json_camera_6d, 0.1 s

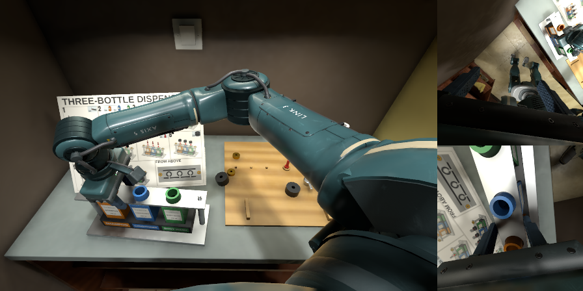R -231 119 504, 2 62 78, -7 78 -62, 49. L -381 -5 18, 0 75 66, 82 -38 43, 110. Base. Head -35 41. Camera 550, 0 -75 -66
{"right": {"position": [-0.231, 0.119, 0.504], "rotation": [0.997, 0.042, -0.060, -0.070, 0.784, -0.617], "gripper": 0.049}, "left": {"position": [-0.381, -0.005, 0.018], "rotation": [-0.576, -0.540, 0.614, 0.817, -0.381, 0.433], "gripper": 0.110}, "base": [0.000, 0.000, 0.000], "head": [-0.614, 0.721]}

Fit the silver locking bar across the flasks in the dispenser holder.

{"right": {"position": [-0.231, 0.119, 0.504], "rotation": [0.997, 0.040, -0.061, -0.069, 0.784, -0.617], "gripper": 0.065}, "left": {"position": [-0.381, -0.005, 0.018], "rotation": [-0.576, -0.540, 0.614, 0.817, -0.381, 0.433], "gripper": 0.110}, "base": [0.000, 0.000, 0.000], "head": [-0.611, 0.720]}
